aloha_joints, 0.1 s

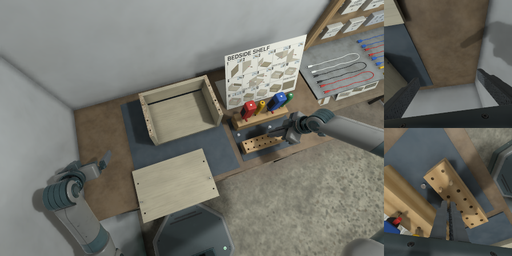R joints 49 84 -85 102 87 -40 -30, 457 -536 945, 21 21 -95, -71 71 0, 6. L joints 10 4 1 129 4 -103 2, 573 256 1037, 57 0 -82, 0 100 0, 128. Torso joints 921. Base. Camera 301 -80 1810, 33 -11 -94, -32 -95 0
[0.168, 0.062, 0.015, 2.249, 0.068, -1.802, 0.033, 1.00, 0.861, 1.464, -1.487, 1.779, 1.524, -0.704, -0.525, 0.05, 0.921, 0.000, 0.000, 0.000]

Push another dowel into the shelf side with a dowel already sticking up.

[0.169, 0.062, 0.015, 2.247, 0.068, -1.804, 0.033, 1.00, 0.904, 1.496, -1.440, 1.849, 1.544, -0.791, -0.516, 0.00, 0.921, 0.000, 0.000, 0.000]
